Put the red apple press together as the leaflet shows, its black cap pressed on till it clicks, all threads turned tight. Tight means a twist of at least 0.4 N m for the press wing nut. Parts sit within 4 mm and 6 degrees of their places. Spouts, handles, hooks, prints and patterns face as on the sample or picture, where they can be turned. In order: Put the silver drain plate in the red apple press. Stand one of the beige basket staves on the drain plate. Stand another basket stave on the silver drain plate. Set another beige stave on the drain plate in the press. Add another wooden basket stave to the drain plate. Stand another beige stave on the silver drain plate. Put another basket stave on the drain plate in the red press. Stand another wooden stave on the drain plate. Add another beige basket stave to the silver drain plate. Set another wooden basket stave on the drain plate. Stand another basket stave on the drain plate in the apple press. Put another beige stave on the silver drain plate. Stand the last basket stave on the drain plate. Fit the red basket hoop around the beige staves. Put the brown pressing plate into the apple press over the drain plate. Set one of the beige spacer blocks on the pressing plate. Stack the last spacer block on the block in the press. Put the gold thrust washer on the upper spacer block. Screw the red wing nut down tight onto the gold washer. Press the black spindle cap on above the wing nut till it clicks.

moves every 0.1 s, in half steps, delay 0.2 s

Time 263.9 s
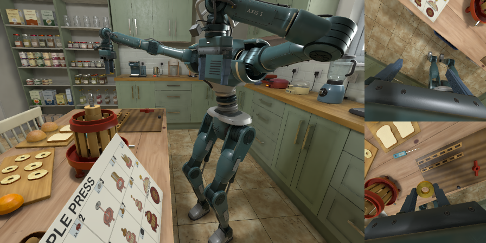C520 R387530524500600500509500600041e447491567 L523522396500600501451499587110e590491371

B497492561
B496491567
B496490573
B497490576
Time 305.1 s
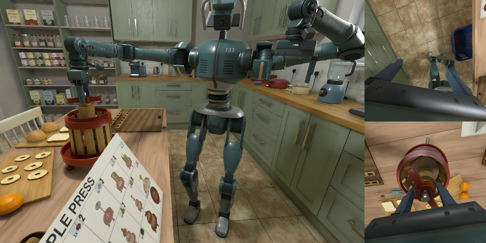C520 R394549434500600500516500401057e422500504 L588522408499600500409499541110e657491429

R498444504500502500500
R495432512500504500500
R489438525500506500500
R482452541500510500500
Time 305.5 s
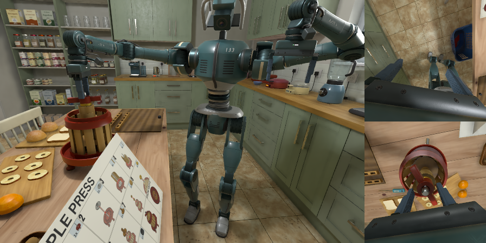C520 R394540435500600500515500401057e423496504 L588522408499600500409499541110e657491429

R484470537500510500500
R491482524500508500500
R496492509
hold
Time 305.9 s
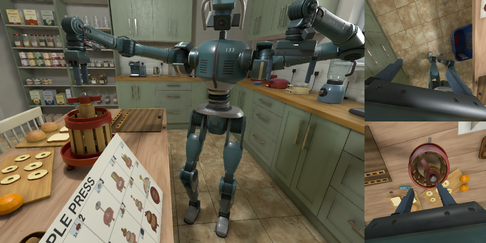C520 R391531442500600499509499400057e422494509 L588522408499600500409499541110e657491429

hold
hold
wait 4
B501500503
B504500515
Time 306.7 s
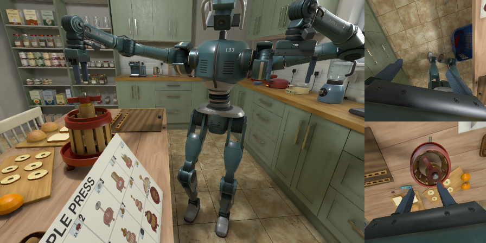C520 R390530442500600500508500400057e422493509 L588522408499600500409499541110e657491429

B508501533
B512502549
B515503559
R501500497 B516503561
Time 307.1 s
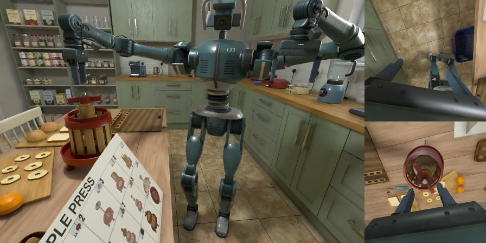C520 R396530426500600499516499401057e422493495 L596522408499600500406500533110e663491435

B514502555
B511501544
B506501525
hold
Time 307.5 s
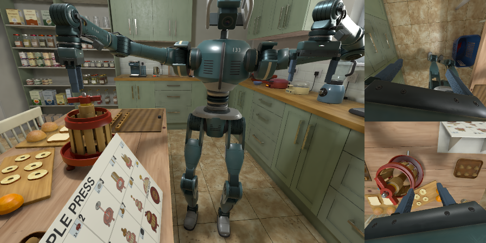C520 R412530395500600500532500405057e425493467 L612522411499600500401499517110e673491448

hold
hold
hold
hold
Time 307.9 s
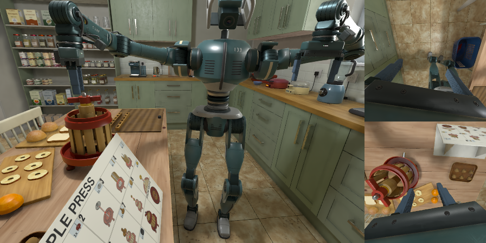C520 R413530393500600500534500406057e426493465 L613522411499600500401499516110e674491449

hold
hold
R486508520503506501474
R469518541505512501500
R448530565508520502500
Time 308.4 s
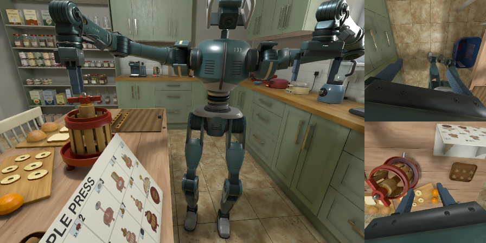C520 R413530393500600500533500406057e425494466 L613522411499600500401499516110e674491449

R438540580511526503500
R437560583513526502500
R448578570510522501500
R469586541
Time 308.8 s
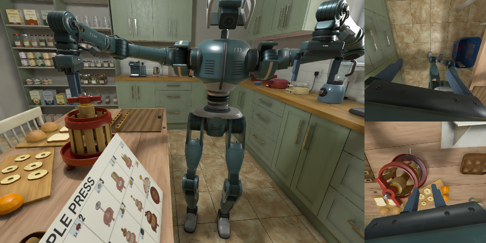C520 R402538407499600507518507402031e420498477 L613522411499600500401499516110e674491449

R489584516503504501500
R499562503
R502536499500500500500
R502514499
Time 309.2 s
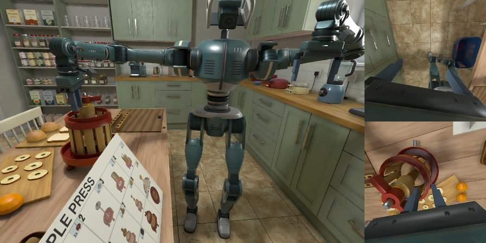C520 R396556415499599511510511401031e418504481 L613522411499600500401499516110e674491449

hold
R500500500
hold
hold
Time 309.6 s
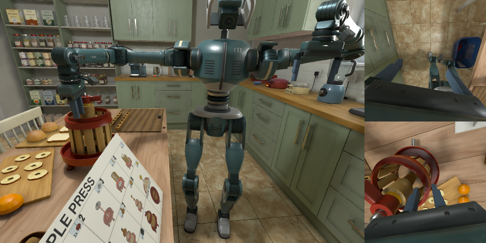C520 R396559415499599511510511401031e418504481 L613522411499600500401499516110e674491449

hold
hold
hold
R498498501
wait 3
R500518500
R500534500
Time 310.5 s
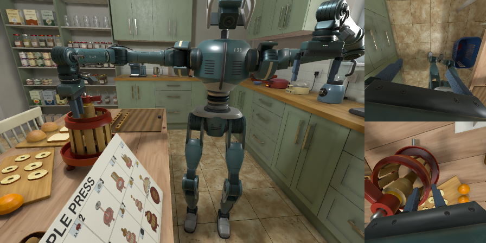C520 R396558415499599511510511401031e418504481 L613522411499600500401499516110e674491449

R500542500
R502540499
R501530497
R500518496
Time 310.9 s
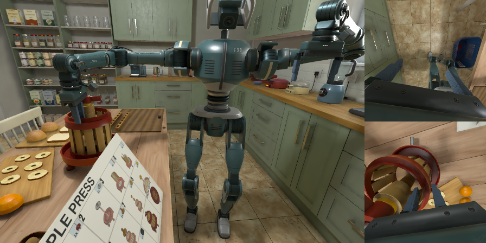C520 R396567415499599511510511401031e418506481 L613522411499600500401499516110e674491449

R500508493
R502504492
hold
R500500496
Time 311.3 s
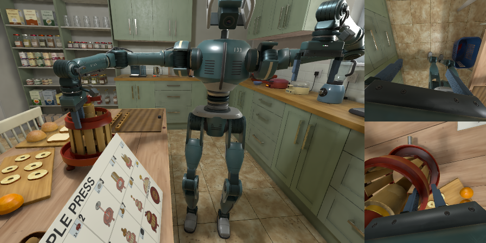C520 R396569414499599511510511401031e419507480 L613522411499600500401499516110e674491449

R500498496
R500500496
R500500496
R501500495
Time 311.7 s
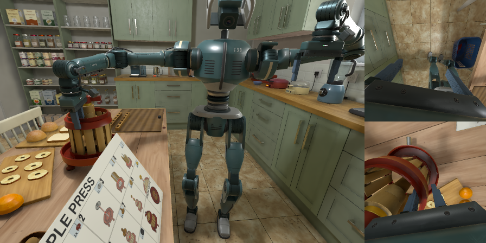C520 R396569413499599511510511401031e419507479 L613522411499600500401499516110e674491449

hold
R501500497
R501500497
hold
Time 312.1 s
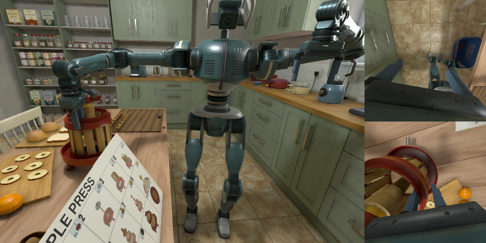C520 R396569412499599511510511401031e419507478 L613522411499600500401499516110e674491449

hold
hold
hold
R499500505500500500508
R498500508
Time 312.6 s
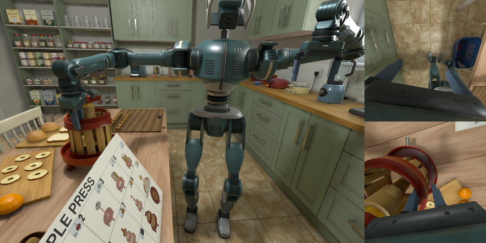C520 R396569412499599511510511401031e419507477 L613522411499600500401499516110e674491449

R499500510
R499500510
R495500507499506503500
R490500503498512508500
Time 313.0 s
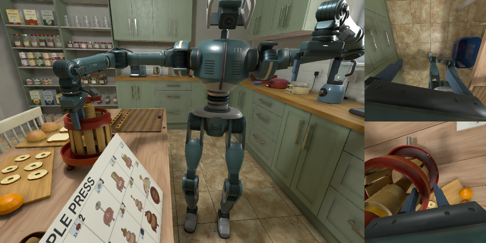C520 R396569414499599511510511401039e419507480 L613522411499600500401499516110e674491449

R484500500496520514500
R479500500497526518500
R478500501499530519500
R478500501499530519500e500492496
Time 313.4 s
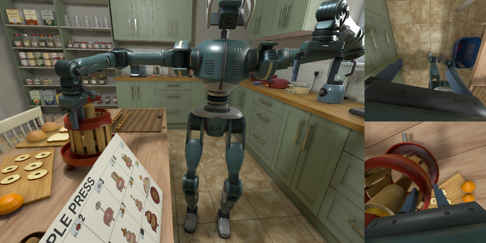C520 R393569414491599509495509401039e418507481 L613522411499600500401499516110e674491449

R477500504499528519500
R477500504502528520500
R478502506504530519500
R479500508504530519500
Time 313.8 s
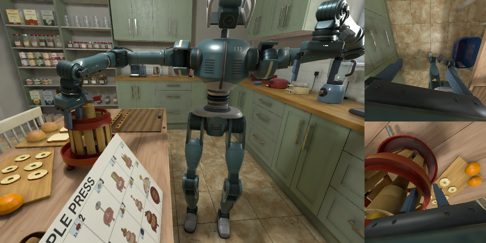C520 R388569415479597514472507404039e419506480 L613522411499600500401499516110e674491449

R478500510505530520500
R479500512507528519500
R479500512508528518500
R480500514507530517500
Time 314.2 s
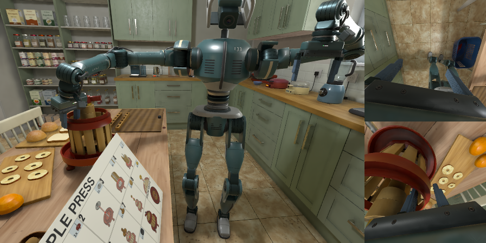C520 R383569417470592523451506413039e420507476 L613522411499600500401499516110e674491449

R483500515506530515500
R481500516507530512500
R484500516505530509500
R486500515500530504500
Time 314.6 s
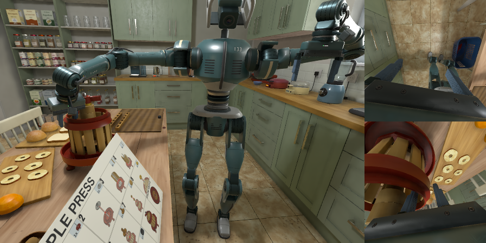C520 R379569421467587537430504429039e422508471 L613522411499600500401499516110e674491449

R489500513498524501500
R493500509498518501500
R496500505
hold
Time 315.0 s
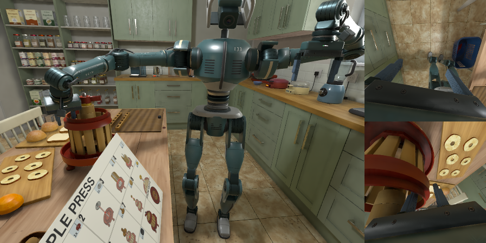C520 R377569423472587541420502441039e423509468 L613522411499600500401499516110e674491449

R500500500500500500500
hold
R500500500500500500497
R499500498
R498500497500500500496
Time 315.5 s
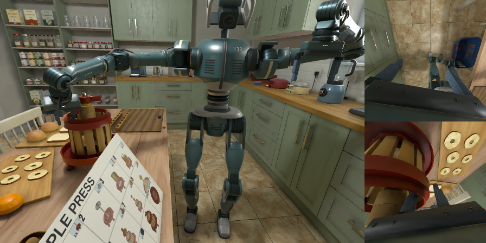C520 R377569423472587542419502442036e423509468 L613522411499600500401499516110e674491449

R498500497
hold
hold
R500500500500500500497
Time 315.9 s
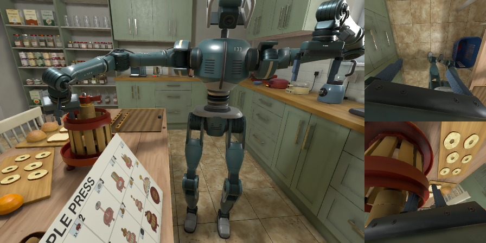C520 R376569423472587542419502442032e424509467 L613522411499600500401499516110e674491449

hold
R500500500500500500497
hold
R500500500500500500497
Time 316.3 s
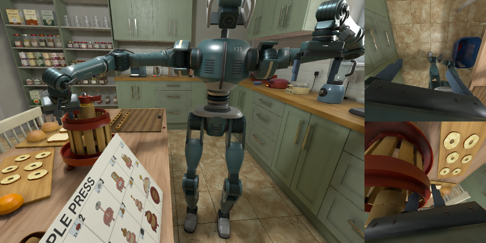C520 R376569423472587542419502442026e424509467 L613522411499600500401499516110e674491449

hold
R500500500500500500496
hold
hold
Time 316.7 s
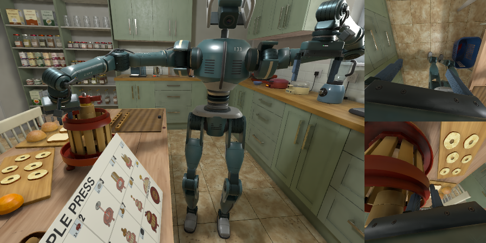C520 R376569423472587542419502442019e424509467 L613522411499600500401499516110e674491449

hold
hold
R500500500500500500510
hold
hold
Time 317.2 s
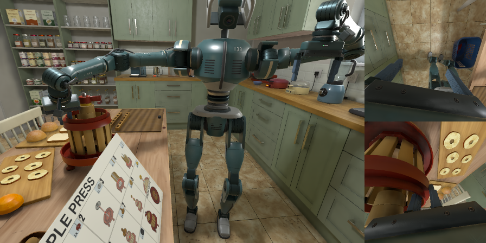C520 R376569423472587542419502442019e424509467 L613522411499600500401499516110e674491449

hold
R502490496
R507476489
R512462481
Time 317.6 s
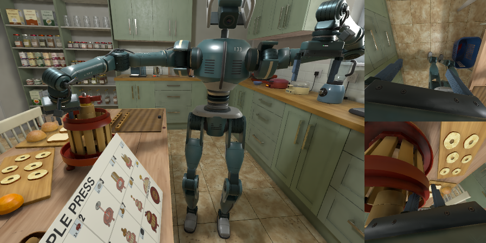C520 R377568422472587542419502442029e424509467 L613522411499600500401499516110e674491449

R515454478
R517444474
R520434467
R521424465
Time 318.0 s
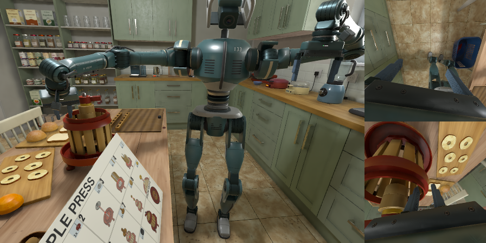C520 R380559418472587542419502442029e426505464 L613522411499600500401499516110e674491449

R522418466501500502500
R516418477499500503500
R507418489
R501432497499500503500
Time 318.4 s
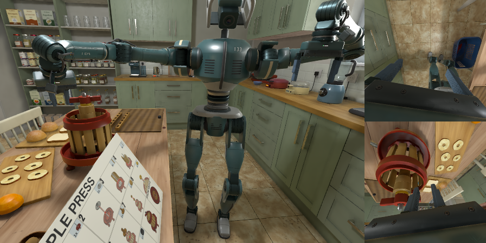C520 R384542411472587541419501441029e430498457 L613522411499600500401499516110e674491449

R499456498
R497480499
R500494500
hold
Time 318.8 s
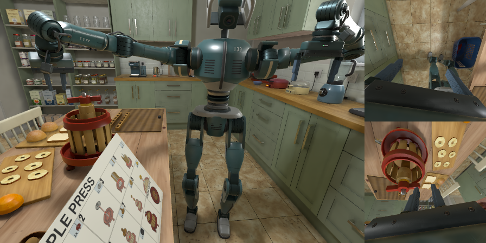C520 R384531411471586541419500441029e432494456 L613522411499600500401499516110e674491449

R500500500
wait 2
B499500495
B496500482
B491499464
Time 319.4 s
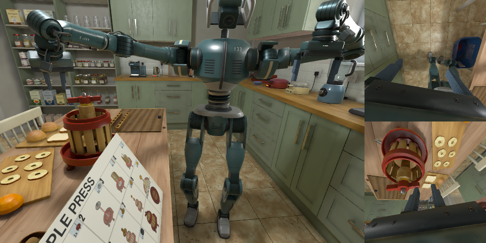C520 R384531411471586541419500441029e432494456 L613522411499600500401499516110e674491449

B487499449
B485499441
B485499440
B487499446
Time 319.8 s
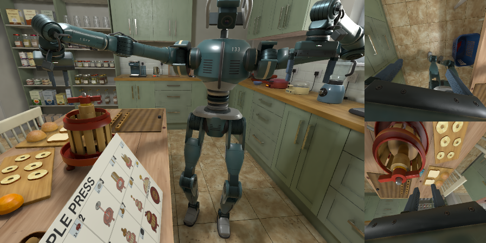C520 R373531440477586545412500453029e427494478 L600522409499600500404499529110e666491438

B491499460
B495499479
hold
hold
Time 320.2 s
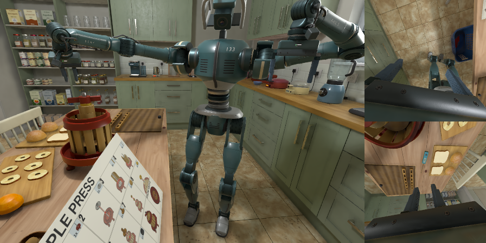C520 R367531466482587547407500464029e424494498 L588522408500600500409500541110e657491428

hold
hold
hold
R492514521497500499511
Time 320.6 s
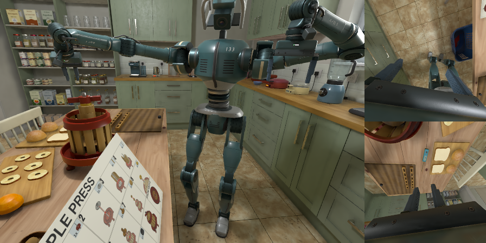C520 R367531466482586547407500464029e425494498 L588522407499600500409499541110e657491429

R483530542495500499500
R471548570491500496500
R465560587488500495500
R468568600488500495500
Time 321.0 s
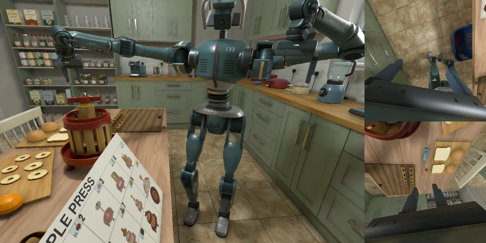C520 R365535472483588545407500464040e421496508 L588522408499600500409499541110e657491429

R477570604487498494500
R488572607487498494500
R498572608485500495500
R516572607485500495500
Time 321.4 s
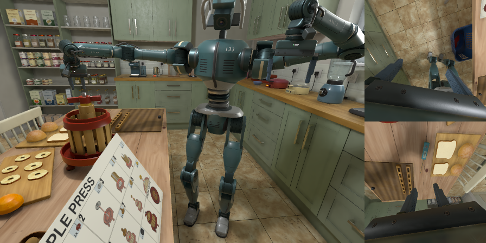C520 R358550494486592536407500464040e418503531 L588522408499600500409499541110e657491429

R533568604487500494500
R548566602488500495500
R558564598488500495500
R571560590487500494500e559510605
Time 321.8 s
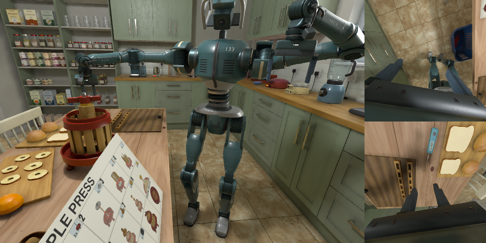C520 R362565517489596527407500464040e424507557 L588522408499600500409499541110e657491429

R583556586490500494500e566510598
R589552580490500494500e576506595
R592550578490500494500e579504584
R597550575490500494500e588504579
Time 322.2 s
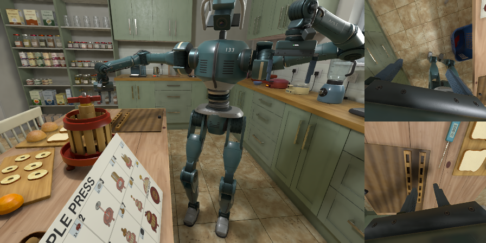C520 R380579539492598518407499463040e438508578 L588522408499600500409499541110e657491429

R601546570491498496500e593498571
R604542567493498495500e594494561
R606542566493500495500
R607542565493500495500e582458538
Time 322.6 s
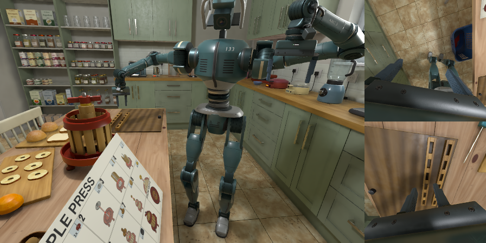C520 R399589553494599513407499463040e458508594 L588522408499600500409499541110e657491429

R609542564491500496500e560422520
R610540561491500496500e540408505
R611538560493500495500e521412492
R610536558493502495500e504424484
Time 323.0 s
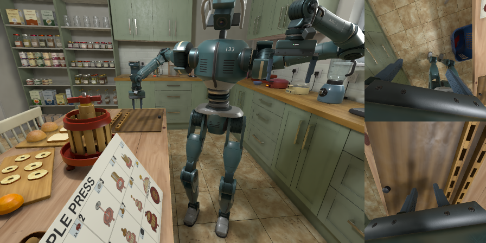C520 R422598567497600507407499463040e472494599 L588522408499600500409499541110e657491429

R608536557491502496500e488438479
R597536550492500498500e474464480
R576534539495500499500e470490485
R545530522496500498500e478508494
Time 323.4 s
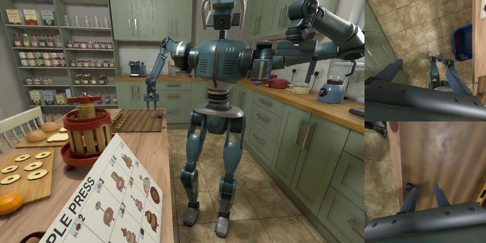C520 R445606580499600502407500463040e470482596 L588522408499600500409499541110e657490429

R519524509e486516499
R505514501
hold
hold
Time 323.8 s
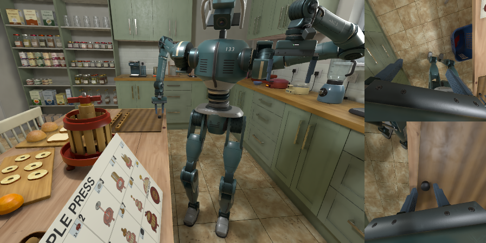C520 R454612585500600500407500462040e468484595 L588522408499600500409499541110e657491429

hold
hold
R491516508501500502500e569538534
R490532511e591564544
R499530505e563556528
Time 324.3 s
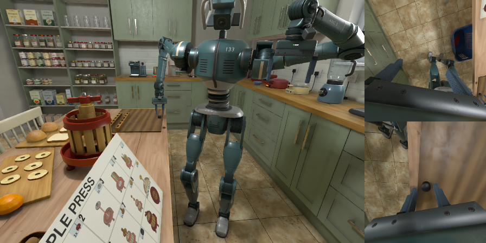C520 R453613585499600501407500462040e473486598 L588522407499600500409499541110e657491429

R498514501e521528508
R497504499e506508503
Re500502500
hold
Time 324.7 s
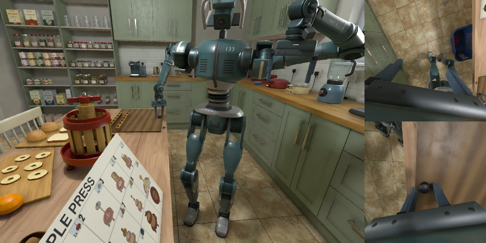C520 R452617586500600500407500463040e481494602 L588522407499600500409499541110e657490429

hold
hold
hold
R500504500 L500504500
R500512500e500512500 L500512500e500512500
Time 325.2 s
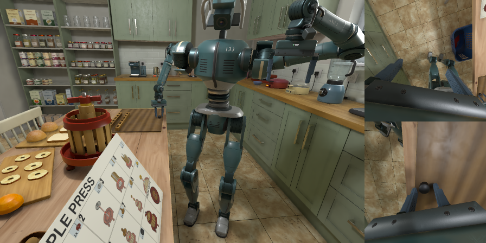C520 R452617586500600500407500463040e481494602 L588522408499600500409499541110e657491429

R500520500e500520500 L500520500e500520500
R500516500e500516500 L500516500e500518500
Re500504500
hold
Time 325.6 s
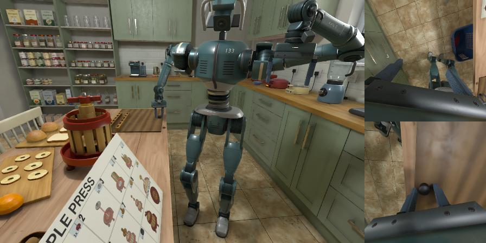C520 R452620586500600500407500463040e481497602 L588525408499600500409499541110e657494429

hold
hold
R500500500500500500460
hold
